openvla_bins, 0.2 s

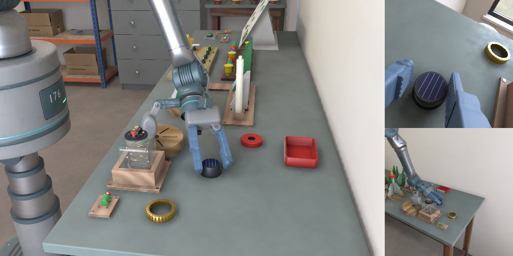R 22 89 879, 12 90 -43, -99 8 -11, 52. Base. Camera 500, -3 -89 -45

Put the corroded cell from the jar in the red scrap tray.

127 121 126 128 128 128 163 128 128 128
